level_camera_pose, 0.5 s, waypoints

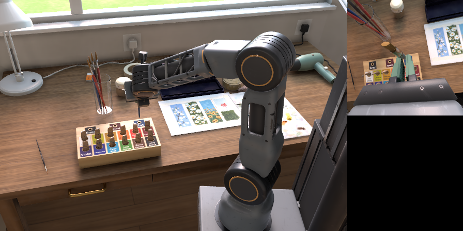R -93 623 913, -17 72 67, 97 -1 25, 7. Base. Camera 794, 2 61 79, 100 -3 0
R477656478483572567597499525007 B500500500

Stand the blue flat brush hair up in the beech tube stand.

R477659477483573567597499526000 B500500499
